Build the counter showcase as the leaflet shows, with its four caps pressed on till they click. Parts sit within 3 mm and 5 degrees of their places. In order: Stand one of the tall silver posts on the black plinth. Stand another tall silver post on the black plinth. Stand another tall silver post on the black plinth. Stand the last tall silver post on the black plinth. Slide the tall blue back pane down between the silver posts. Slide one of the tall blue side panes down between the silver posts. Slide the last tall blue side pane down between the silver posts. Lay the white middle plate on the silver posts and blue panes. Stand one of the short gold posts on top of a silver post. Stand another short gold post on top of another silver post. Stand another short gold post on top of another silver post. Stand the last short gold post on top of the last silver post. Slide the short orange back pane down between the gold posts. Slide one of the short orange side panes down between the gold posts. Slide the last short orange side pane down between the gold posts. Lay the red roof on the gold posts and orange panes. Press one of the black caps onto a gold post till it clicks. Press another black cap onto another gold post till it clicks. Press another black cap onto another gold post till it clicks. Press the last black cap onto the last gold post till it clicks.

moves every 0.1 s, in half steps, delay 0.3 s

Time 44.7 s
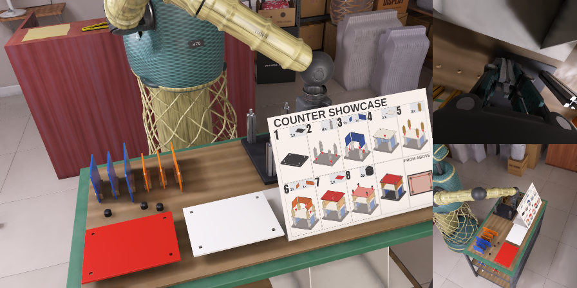C534 R555652466501600499403501474022e454532480

R500500500500500500517
hold
hold
hold
R502488502
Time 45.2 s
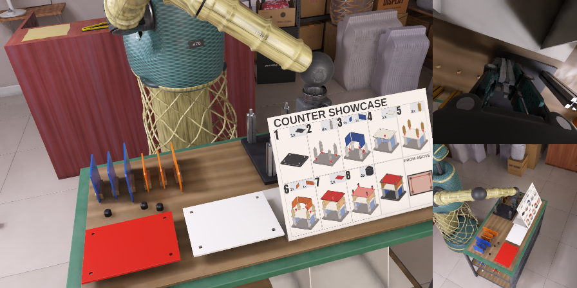C534 R555652466501600499403501474029e454533480

R500466502e489486502
R500444500e483476505
R500434500e484470509
R500432500e484468509
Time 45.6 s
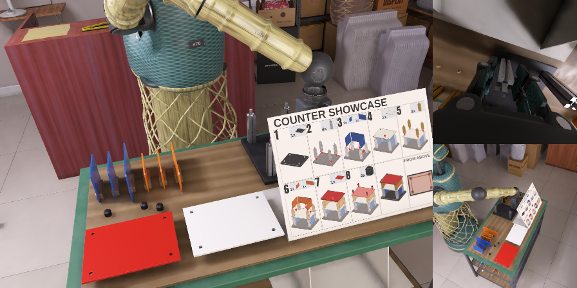C534 R555651466501600499403501474039e454532480

R498430502e482468509
R480440500
R449458499
R423476496502500500497e430472495
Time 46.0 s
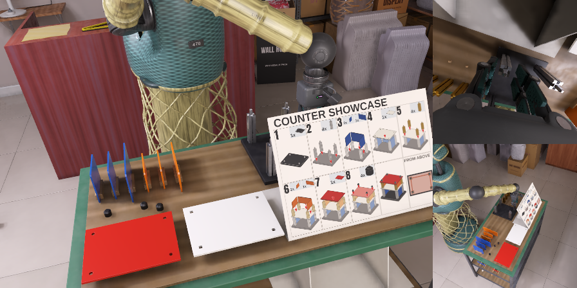C534 R555638466501600499403501474039e450526482

R405494495e416480491
R395506495e410482490
R395508497e410484494
R395508497e409486496
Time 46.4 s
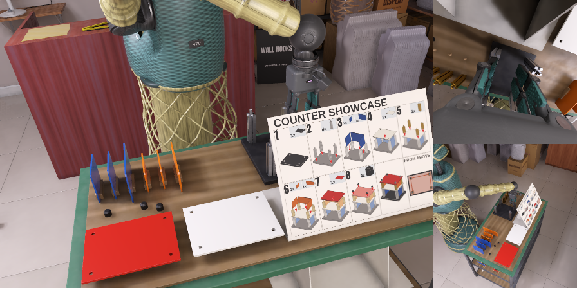C534 R545628466501600499403501474037e439518483

R393510497e409488499
R395508497502500502497e410490502
R393510497e409494506
R393508497e407496507
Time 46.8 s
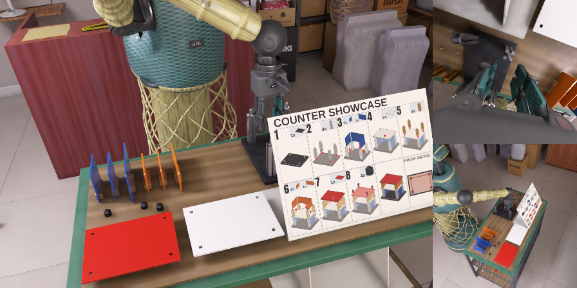C534 R522630464502600499403501474036e418514481

R395508495e407498509
R395508495502502502497e406500513
R395508497e405504517
R393508497e403506521
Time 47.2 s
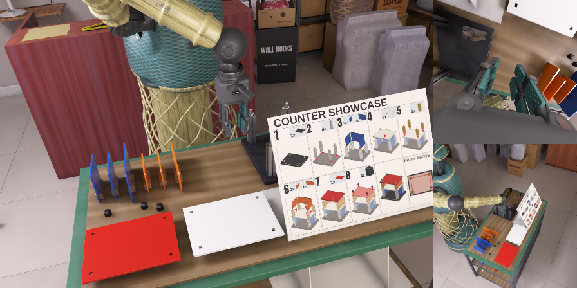C534 R499632463501600500404501474033e398513482

R393508497e402508525
R395508497500500502497e404514527
R395506495e403516531
R393506495502500502500e402520535
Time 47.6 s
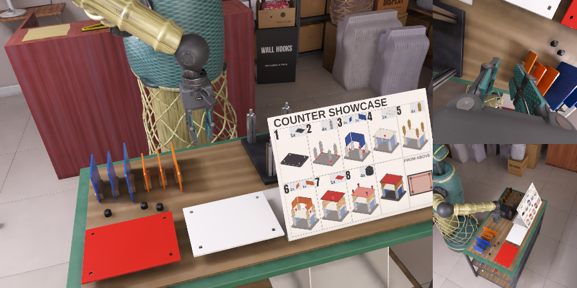C534 R478634462501600500403501475030e376514485

R393508495e404524537
R395508495500502502497e403528543
R395506495e402532547
R401508496e410536547
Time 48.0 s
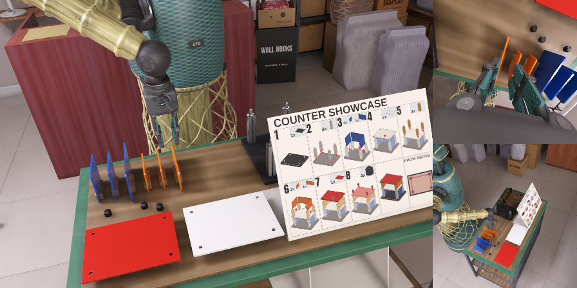C534 R452636461501600501403501474027e353518492

R415512497e428534540
R442520497e455528524
R472526497502500502500e483518505
R492522499
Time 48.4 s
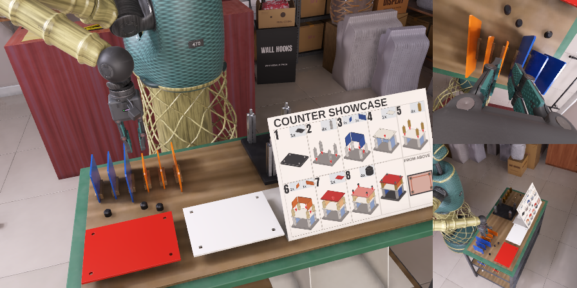C534 R429638460501600500403501475024e331526502

R500512500
hold
hold
hold
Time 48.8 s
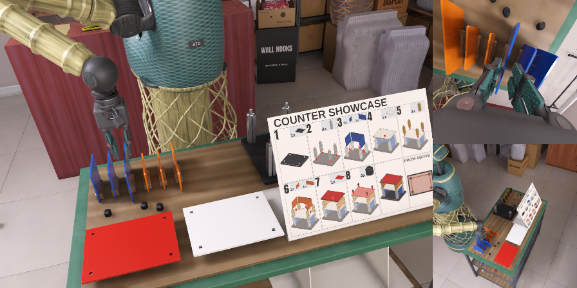C534 R421643459501600501403501475024e325531504

hold
hold
R502498500
hold
hold
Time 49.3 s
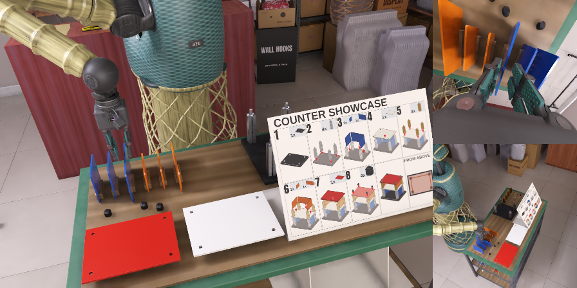C534 R421643459500600501403500475024e325530504

hold
R505512497496500499500
R507524495494500499500
R505536495
R502542498e507514483
R500540500
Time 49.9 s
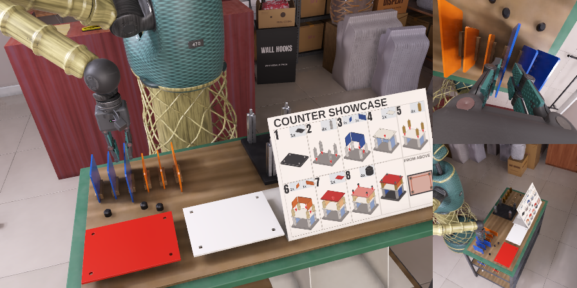C534 R422644459500600500403500475024e326530504

R500530500
R500514500
hold
R502498502
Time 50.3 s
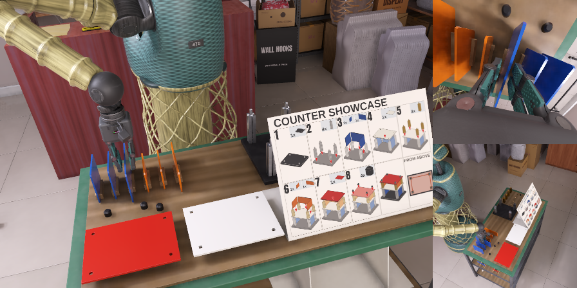C534 R422653458501600499403500475024e329533500

R502500500500500500475
R502500500
hold
hold
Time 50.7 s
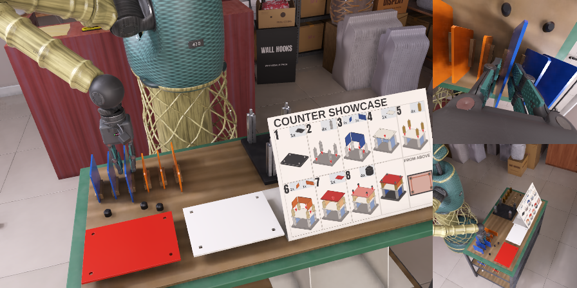C534 R422655458501600499403500475024e329533499

hold
hold
R500494500
R500476500
R502456500e487490518
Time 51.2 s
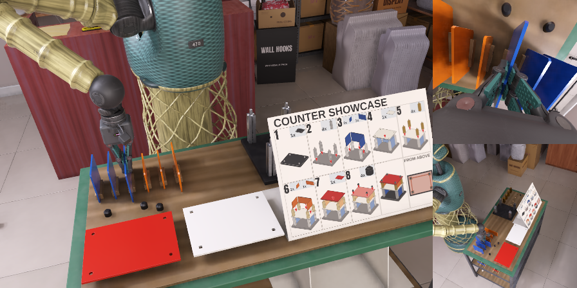C534 R422655458501600499403500475003e329533499

R506440503e486486522
R509432504e490480523
R516430503e499474518
R526430505e508470512
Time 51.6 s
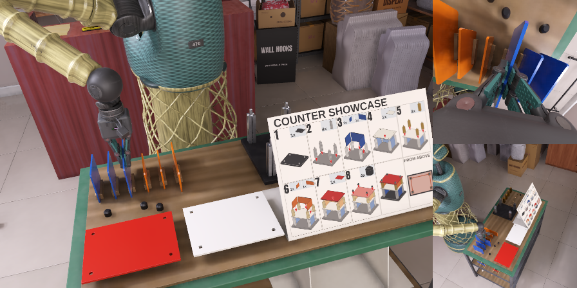C534 R422650458501600498403501475003e328532501

R539432509
R551438511502500500500
R565448514
R576458516e559460480
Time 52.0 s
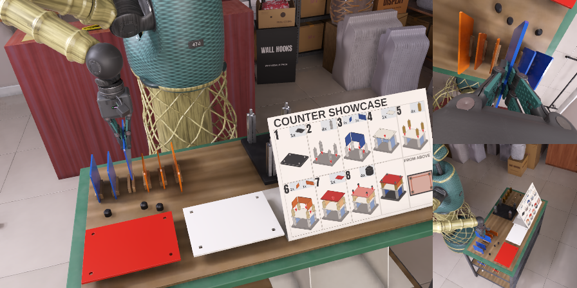C534 R426633459501600498403500475003e327526505

R586470518e570464472
R592480519e579464470
R598486522e587466469
R600492522e591470470
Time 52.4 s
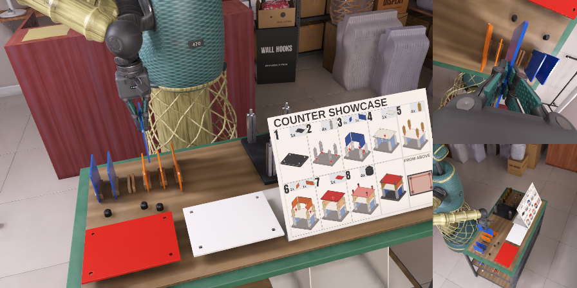C534 R439623462500600499403500475003e338516503

R600494520e595474473
R600494520e594478475
R602492523500498498500e594482477
R602492523e593484481
